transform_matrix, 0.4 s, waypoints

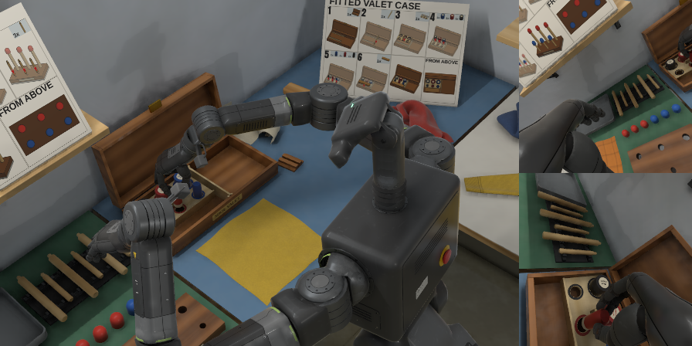R 624 8 102, -1 -1 -100, 79 61 -1, 16, tips 15 30 124, 24 61 126, 6 61 126, -10 43 56, -22 41 51. L 381 388 356, 0 0 -100, -100 0 0, 96, tips 15 12 123, 21 -106 124, 4 -106 125, -13 -107 122, -28 -104 102. Base. Camera -424 986 1496, 45 -57 -69, -81 -58 -5
right matrix: -0.613 0.790 -0.007 0.624 0.790 0.613 -0.005 0.008 0.000 -0.009 -1.000 0.102; gripper: 0.016; thumb: 0.015 0.030 0.124; index: 0.024 0.061 0.126; middle: 0.006 0.061 0.126; ring: -0.010 0.043 0.056; little: -0.022 0.041 0.051
left matrix: 0.001 -1.000 -0.002 0.381 -1.000 -0.001 -0.002 0.388 0.002 0.002 -1.000 0.356; gripper: 0.096; thumb: 0.015 0.012 0.123; index: 0.021 -0.106 0.124; middle: 0.004 -0.106 0.125; ring: -0.013 -0.107 0.122; little: -0.028 -0.104 0.102
base: 0.000 0.000 0.000

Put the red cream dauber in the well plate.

right matrix: -0.613 0.790 -0.004 0.624 0.790 0.613 -0.004 0.007 -0.001 -0.006 -1.000 0.096; gripper: 0.002; thumb: 0.016 0.041 0.121; index: 0.023 0.053 0.123; middle: 0.006 0.056 0.123; ring: -0.011 0.042 0.056; little: -0.021 0.041 0.052
left matrix: 0.001 -1.000 -0.001 0.380 -1.000 -0.001 -0.001 0.388 0.001 0.001 -1.000 0.356
